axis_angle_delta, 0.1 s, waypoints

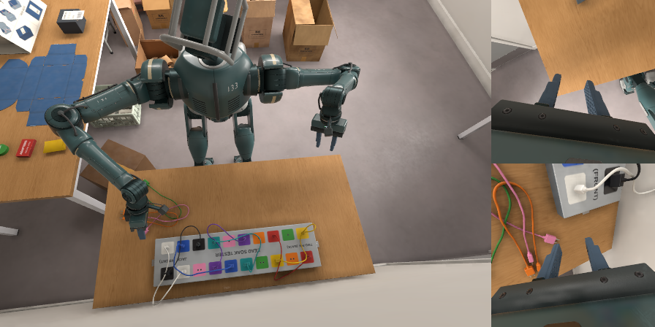R 544 -304 127, 44 -15 -89, 90 9 43, 42. L 315 397 256, 34 12 -93, -52 -80 -30, 42. Base. Camera 711 19 1045, -40 8 -91, 10 99 4

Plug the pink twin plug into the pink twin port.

right position: -1.6 -1.7 -1.6; rotation: -0.47 0.37 0.80 17.6
left position: 0.0 0.0 0.0; rotation: -0.19 -0.78 0.60 0.5
base: 0.0 -0.1 0.0
